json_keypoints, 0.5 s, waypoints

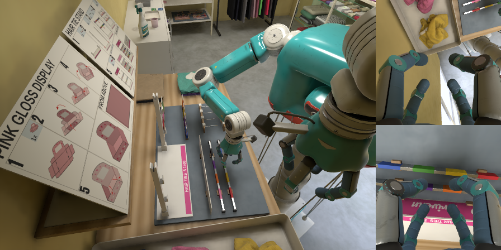R 341 -155 123, 4 -3 -100, 93 37 2, 41, tips 0 -28 123, 28 0 123, 0 27 123, -28 0 123. L 502 142 552, 0 0 -100, 0 -100 0, 42, tips 0 28 123, 28 0 123, 0 -28 123, -28 0 123. Base. Camera 750 185 861, -37 -58 -72, -82 57 -3
{"right": {"points": [336.6, -151.2, 242.6, 312.7, -166.2, 122.0, 369.6, -143.4, 123.5], "thumb": [0.0, -27.9, 123.0], "index": [27.9, 0.0, 122.9], "middle": [0.0, 26.9, 122.7], "ring": [-27.7, 0.0, 123.3]}, "left": {"points": [502.7, 141.5, 671.8, 502.5, 110.4, 551.9, 502.5, 172.6, 551.8], "thumb": [0.0, 27.8, 123.4], "index": [27.7, 0.0, 123.2], "middle": [0.0, -27.7, 123.3], "ring": [-27.7, 0.0, 123.3]}, "base": [0.0, 0.0, 0.000]}

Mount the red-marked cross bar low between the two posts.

{"right": {"points": [340.6, -153.6, 204.1, 311.1, -161.7, 84.1, 370.1, -144.8, 84.1], "thumb": [0.0, -27.1, 123.4], "index": [28.0, 0.0, 122.9], "middle": [0.0, 27.2, 122.8], "ring": [-28.0, 0.0, 123.4]}, "left": {"points": [502.8, 141.5, 671.5, 502.7, 110.5, 551.5, 502.7, 172.5, 551.5], "index": [28.5, 0.0, 123.3], "middle": [0.0, -28.5, 123.3], "ring": [-28.5, 0.0, 123.3]}, "base": [-0.1, 0.0, 0.000]}
